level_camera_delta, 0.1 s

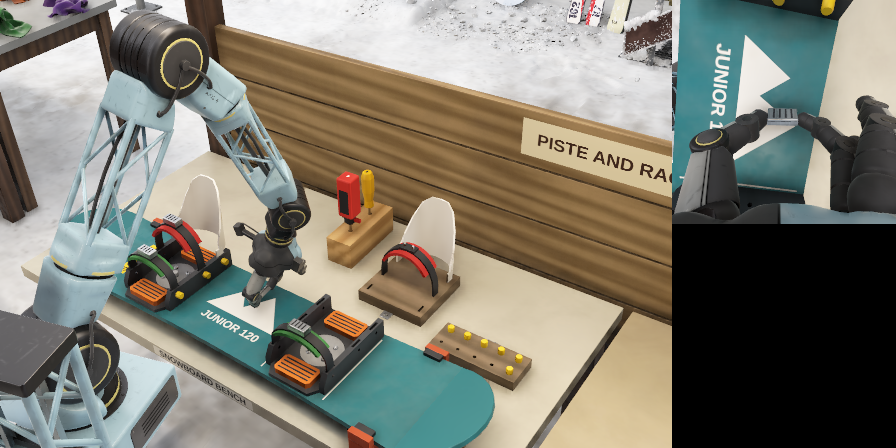R -230 1152 1383, -29 94 19, 52 -2 86, 38, tips 0 -34 176, 30 101 174, 0 27 178, -30 107 171. Base. Camera 1239, -4 58 81, 100 6 0

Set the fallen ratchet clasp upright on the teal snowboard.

R502502499513501523485t500505499i500500500m500493498r500496502 B500500500
